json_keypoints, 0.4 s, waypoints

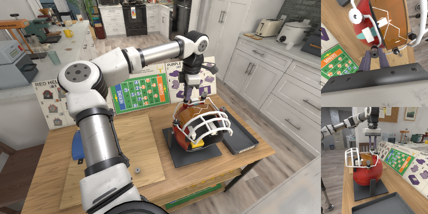R 625 -347 324, 0 0 -100, -94 35 0, 22. Base. Head -25 43. Camera 245 -36 700, 66 -31 -68, -43 -90 0
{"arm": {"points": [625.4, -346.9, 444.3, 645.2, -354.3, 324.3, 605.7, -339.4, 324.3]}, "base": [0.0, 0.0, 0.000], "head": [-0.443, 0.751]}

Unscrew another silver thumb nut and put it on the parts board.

{"arm": {"points": [625.1, -345.9, 445.0, 633.4, -340.3, 325.0, 616.8, -351.5, 325.0]}, "base": [0.8, 0.3, 0.000], "head": [-0.446, 0.750]}
